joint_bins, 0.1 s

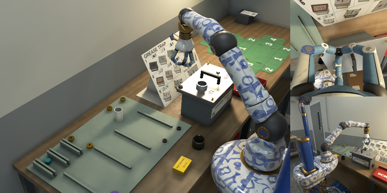R joints 8 42 -33 62 21 80 97, 574 -241 236, 1 -1 -100, -69 -73 0, 16, tips 0 -16 131, 14 8 131, -14 8 131. Torso joints 578. Base. Camera -132 975 1057, 50 -64 -59, -79 -61 -1

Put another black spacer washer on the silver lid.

131 130 127 126 130 129 132 2 128 128 128 128 128 128 128 128 128 128 128 128 128
